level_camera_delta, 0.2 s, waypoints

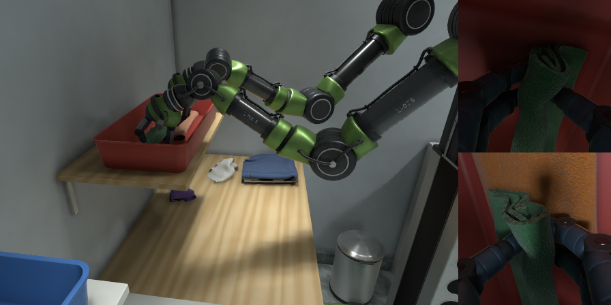R -184 327 928, -39 92 6, 90 40 -16, 3, tips 0 -13 145, 12 8 147, -12 7 147. L -209 348 754, -39 92 5, -92 -39 2, 4, tips 0 12 145, 12 -11 147, -12 -8 148. Base. Camera 806, 0 43 90, 100 0 0

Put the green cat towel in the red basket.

R500500500500500500497t500529484i500477487m500476487 L501500500500500500496t500472484i500523487m500524486 B500500500
